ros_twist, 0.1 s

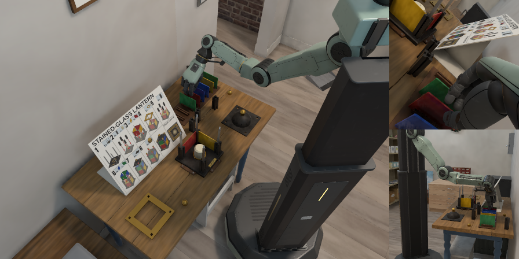R 461 483 100, 5 14 -99, -77 63 5, 12, tips 20 41 148, 31 72 150, 8 72 150, -13 48 80. Base. Camera -712 537 1285, 61 -4 -79, -5 -100 1

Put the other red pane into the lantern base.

twist: {linear: {x: -0.003, y: -0.001, z: -0.048}, angular: {x: 0.00, y: -0.04, z: 0.01}}
gripper: {position: 0.012}
thumb: {thumb_x: 0.000, thumb_y: 0.000, thumb_z: 0.000}
index: {index_x: 0.000, index_y: 0.000, index_z: 0.000}
middle: {middle_x: 0.000, middle_y: 0.000, middle_z: 0.000}
ring: {ring_x: 0.000, ring_y: 0.000, ring_z: 0.000}
cmd_vel: {linear: {x: 0.000, y: 0.000}, angular: {z: 0.00}}
